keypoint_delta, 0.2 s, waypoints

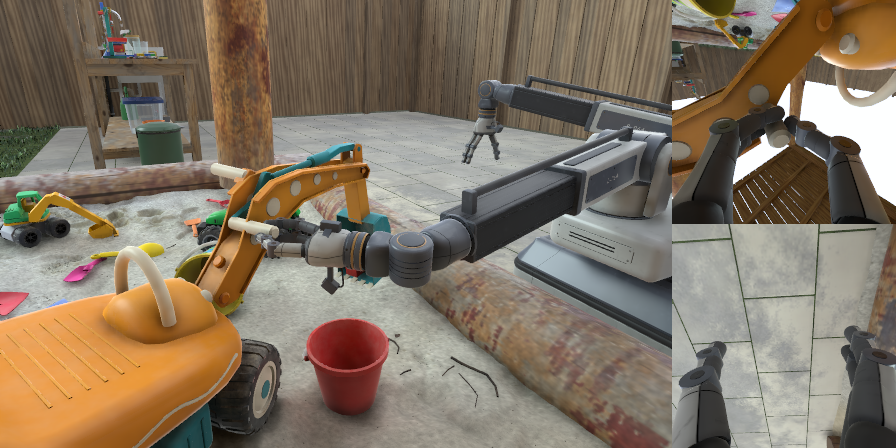R 548 333 1606, 0 100 0, -91 0 -42, 126, tips 0 -75 146, 12 74 147, -12 74 147. L -117 273 670, -94 -1 35, -35 -2 -94, 9, tips 0 8 143, 12 -7 143, -12 -27 148. Camera 601, 0 35 94, 100 0 0

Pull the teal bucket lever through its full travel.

R500500500 L502509502503503510497503494t500494497i500499500m500522494
